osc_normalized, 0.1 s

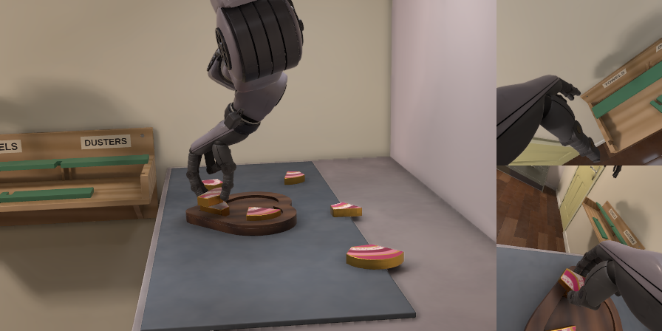R 256 -252 70, 0 0 -100, 58 81 0, 33, tips 15 21 124, 22 68 125, 5 70 125, -12 42 57, -28 40 52. L 592 425 264, 0 0 -100, -100 0 0, 96, tips 15 12 123, 26 -105 124, 5 -106 125, -16 -106 122, -40 -102 103. Camera -958 -253 404, 97 -5 -23, -6 -100 -4

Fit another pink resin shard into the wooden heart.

[0.100, -0.065, -0.007, 0.005, 0.003, -0.111, 0.62, 0.000, 0.000, 0.000, 0.000, 0.000, 0.000, 0.000, 0.000, 0.000, 0.000, 0.000, 0.000, 0.000, 0.000, 0.000, 0.000, 0.000, 0.000, 0.000, 0.000, 0.000, -1.00, 0.000, 0.000, 0.000, 0.000, 0.000, 0.000, 0.000, 0.000, 0.000, 0.000, 0.000, 0.000, 0.000, 0.000, 0.000]
